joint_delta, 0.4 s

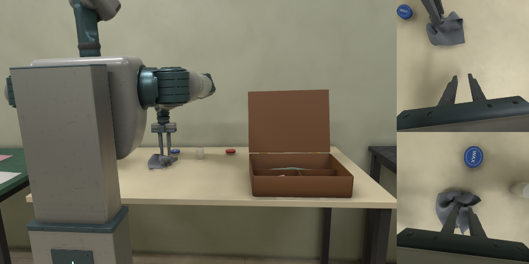R joints 87 10 -110 65 -83 70 -122, 710 -41 58, -1 0 -100, -6 -100 0, 29. L joints 84 43 -99 104 -90 66 -13, 590 172 101, 0 -24 -97, -95 -29 7, 33. Torso joints 750. Base. Camera -830 -437 535, 96 13 -23, 13 -99 -4

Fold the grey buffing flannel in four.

R492499496498492490507500 B500500500
